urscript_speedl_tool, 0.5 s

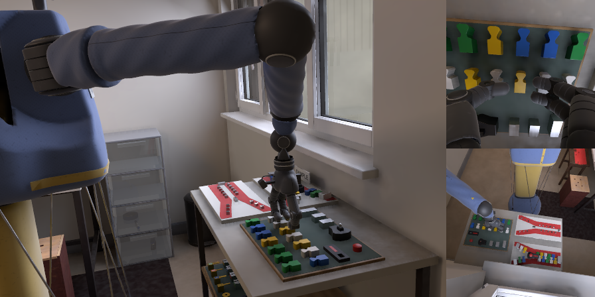R 159 495 1126, 0 100 0, -25 0 97, 39, tips 0 -31 159, 15 30 160, -15 30 160. Camera 537, -2 21 98, 100 7 0

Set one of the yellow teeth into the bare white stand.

speedl(in_tool([0.002, 0.001, 0.032, 0.00, 0.00, -0.02]), a=5)
rq_move(216)
set_thumb([0.000, 0.009, 0.000])
set_index([0.000, -0.015, 0.000])
set_middle([0.000, -0.015, 0.000])
